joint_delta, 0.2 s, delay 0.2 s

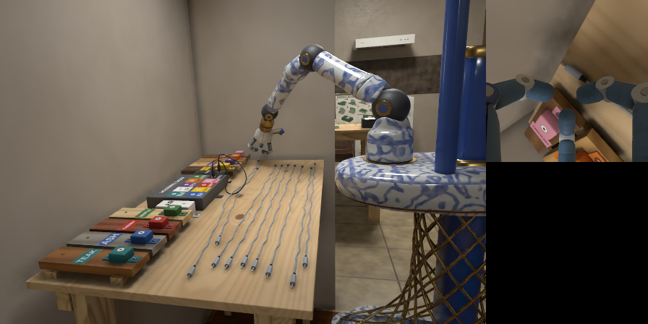R joints 32 53 -6 82 -45 14 -85, 580 -453 61, 32 -52 -79, 7 85 -53, 25, tips 0 -23 132, 17 10 131, -17 9 131. Torso joints 580. Base. Camera 244 1155 395, 25 -94 -23, -97 -24 -6

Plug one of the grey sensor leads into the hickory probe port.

R580505616482445560280505t500500500i503502501m497502502 B500500500
